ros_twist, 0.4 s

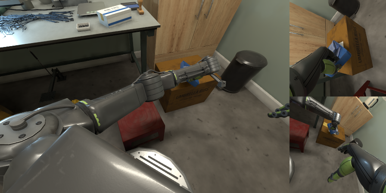R 344 -252 686, 0 1 -100, 91 41 0, 96, tips 15 -12 123, 21 106 124, 4 106 125, -13 107 122, -28 104 102. L 666 17 474, 0 43 -90, -97 21 10, 0, tips 16 -42 124, 20 -55 125, 4 -51 125, -12 -49 122, -25 -49 109. Camera 86 32 982, 53 28 -80, 46 -89 0

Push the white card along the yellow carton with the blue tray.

right_twist: {linear: {x: 0.000, y: 0.000, z: 0.000}, angular: {x: 0.00, y: 0.00, z: 0.00}}
right_gripper: {position: 0.096}
right_thumb: {thumb_x: 0.000, thumb_y: 0.000, thumb_z: 0.000}
right_index: {index_x: 0.000, index_y: 0.000, index_z: 0.000}
right_middle: {middle_x: 0.000, middle_y: 0.000, middle_z: 0.000}
right_ring: {ring_x: 0.000, ring_y: 0.000, ring_z: 0.000}
right_little: {little_x: 0.000, little_y: 0.000, little_z: 0.000}
left_twist: {linear: {x: 0.002, y: -0.001, z: -0.041}, angular: {x: 0.00, y: -0.01, z: 0.01}}
left_gripper: {position: 0.000}
left_thumb: {thumb_x: 0.000, thumb_y: 0.000, thumb_z: 0.000}
left_index: {index_x: 0.000, index_y: 0.000, index_z: 0.000}
left_middle: {middle_x: 0.000, middle_y: -0.014, middle_z: 0.011}
left_ring: {ring_x: 0.000, ring_y: 0.000, ring_z: 0.000}
left_little: {little_x: -0.003, little_y: -0.002, little_z: -0.002}
